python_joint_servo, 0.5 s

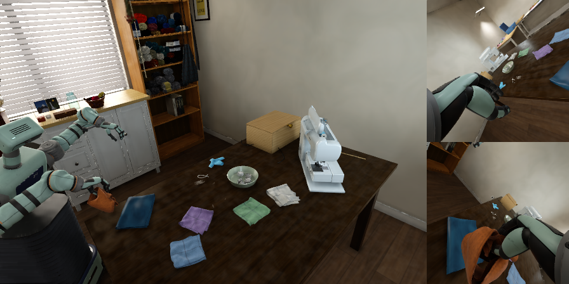R joints 106 79 -62 110 109 -61 32, 599 -131 216, 15 15 -98, 69 69 21, 6, tips 10 31 103, 17 49 104, 4 51 105. L joints 107 93 -46 125 107 -101 92, 546 245 293, 26 0 -97, -97 0 -26, 23, tips 13 -22 104, 18 -57 105, 3 -57 105. Torso joints 78. Base. Camera 1142 -912 845, -5 88 -47, 100 2 -8
right.servo_j([1.856, 1.375, -1.080, 1.919, 1.907, -1.059, 0.564])
right.gripper.move(0.006)
right.move_thumb(0.010, 0.031, 0.103)
right.move_index(0.017, 0.049, 0.104)
right.move_middle(0.004, 0.051, 0.105)
left.servo_j([1.862, 1.617, -0.797, 2.189, 1.868, -1.756, 1.614])
left.gripper.move(0.023)
left.move_thumb(0.013, -0.022, 0.104)
left.move_index(0.018, -0.057, 0.105)
left.move_middle(0.003, -0.057, 0.105)
torso.move(0.078)
base.move(0.000, 0.000, 0.000)

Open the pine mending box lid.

right.servo_j([1.856, 1.377, -1.080, 1.920, 1.908, -1.059, 0.564])
right.gripper.move(0.000)
right.move_thumb(0.014, 0.044, 0.098)
right.move_index(0.017, 0.042, 0.102)
right.move_middle(0.004, 0.045, 0.103)
left.servo_j([1.864, 1.615, -0.798, 2.189, 1.869, -1.759, 1.617])
left.move_thumb(0.013, -0.021, 0.104)
left.move_middle(0.003, -0.057, 0.106)
base.move(0.025, 0.135, -0.162)
